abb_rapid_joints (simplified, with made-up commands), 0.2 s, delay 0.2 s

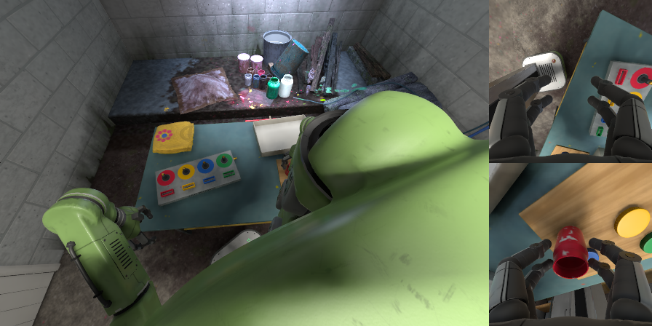R joints 59 -30 76 50 129 137 -139, 247 -469 67, -10 18 -98, -88 -47 0, 56, tips 19 -36 146, 18 36 147, -18 36 146, -18 -36 146. L joints -4 -60 94 84 105 165 -84, 344 179 214, -1 0 -100, 98 -22 -1, 60, tips 18 39 147, 18 -38 147, -18 -38 147, -18 38 147. Torso joints 791. Base. Head -37 60. Camera 84 -41 800, 39 -30 -87, -60 -80 0
T_ROB_R: MoveAbsJ [58.9,-29.9,75.8,49.8,128.7,137.1,-139.0], v10, fine, tool0;
T_ROB_R: g_MoveTo 56.4;
T_ROB_R: Set_thumb [18.5,-36.3,146.2];
T_ROB_R: Set_index [18.4,36.1,146.6];
T_ROB_R: Set_middle [-18.4,36.4,146.1];
T_ROB_R: Set_ring [-18.4,-36.4,146.4];
T_ROB_L: MoveAbsJ [-3.9,-60.2,94.4,83.8,104.7,165.0,-84.2], v10, fine, tool0;
T_ROB_L: g_MoveTo 60.5;
T_ROB_L: Set_thumb [18.4,38.6,146.8];
T_ROB_L: Set_index [18.4,-37.9,146.9];
T_ROB_L: Set_middle [-18.4,-37.8,146.9];
T_ROB_L: Set_ring [-18.4,37.8,146.9];
Set_torso [790.6];
Set_base [0.0,0.0,0.0];
Set_head [-37.0,60.5];

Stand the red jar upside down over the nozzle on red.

T_ROB_R: MoveAbsJ [59.0,-29.9,75.6,49.9,128.8,136.9,-138.9], v10, fine, tool0;
T_ROB_R: g_MoveTo 35.5;
T_ROB_R: Set_thumb [18.5,-25.7,145.3];
T_ROB_R: Set_index [18.4,20.9,144.3];
T_ROB_R: Set_middle [-18.4,22.5,144.7];
T_ROB_R: Set_ring [-18.4,-22.2,144.0];
T_ROB_L: g_MoveTo 60.8;
T_ROB_L: Set_thumb [18.4,38.4,146.8];
T_ROB_L: Set_index [18.4,-38.2,146.9];
T_ROB_L: Set_middle [-18.4,-38.2,146.9];
T_ROB_L: Set_ring [-18.4,38.2,146.9];
Set_base [-0.1,0.0,0.0];
